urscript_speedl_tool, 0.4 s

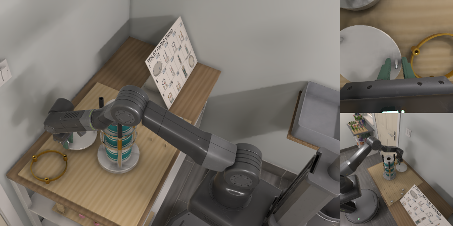R -299 1266 845, -1 100 0, -40 0 -92, 25. Base. Camera 2066, 9 76 64, 99 -11 0

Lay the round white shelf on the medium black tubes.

speedl(in_tool([0.000, 0.000, 0.000, 0.00, 0.00, 0.00]), a=5)
rq_move(255)
set_base([0.000, 0.000, 0.000])
